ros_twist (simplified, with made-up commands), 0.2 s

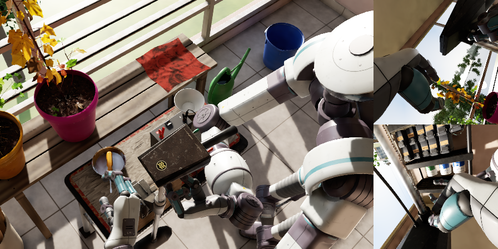R 511 212 638, 59 -45 67, 70 70 -15, 1, tips 23 42 153, 24 72 156, 9 55 79. L 672 280 671, 59 -68 -45, 25 68 -69, 44, tips 22 -26 153, 30 -90 155, 6 -90 154. Camera 500 687 1633, -1 -55 -84, -100 -7 6

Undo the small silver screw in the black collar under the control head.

right_twist: {linear: {x: 0.000, y: 0.000, z: 0.000}, angular: {x: 0.00, y: 0.00, z: 0.00}}
right_gripper: {position: 0.008}
right_thumb: {thumb_x: -0.004, thumb_y: -0.022, thumb_z: -0.001}
right_index: {index_x: -0.005, index_y: 0.019, index_z: 0.000}
right_middle: {middle_x: 0.000, middle_y: 0.000, middle_z: 0.000}
left_twist: {linear: {x: 0.000, y: 0.000, z: 0.000}, angular: {x: 0.00, y: 0.00, z: 0.00}}
left_gripper: {position: 0.044}
left_thumb: {thumb_x: 0.000, thumb_y: 0.000, thumb_z: 0.000}
left_index: {index_x: 0.000, index_y: 0.000, index_z: 0.000}
left_middle: {middle_x: 0.000, middle_y: 0.000, middle_z: 0.000}
